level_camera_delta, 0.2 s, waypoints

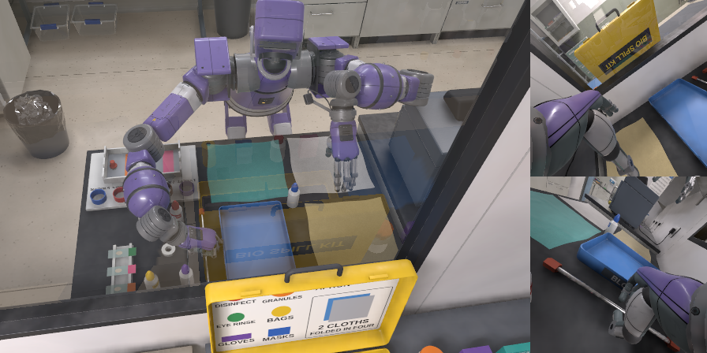R -115 1165 692, 7 100 1, 99 -7 16, 8, tips 18 31 106, 18 63 108, 6 43 74, -10 40 66. L 222 907 794, 0 100 0, -16 0 99, 96, tips 15 12 123, 21 -106 124, 4 -106 125, -13 -107 122. Base. Camera 1169, 4 76 64, 100 -5 0

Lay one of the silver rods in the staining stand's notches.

R500502500t500500500i500500500m499500500r500500500 L500500500
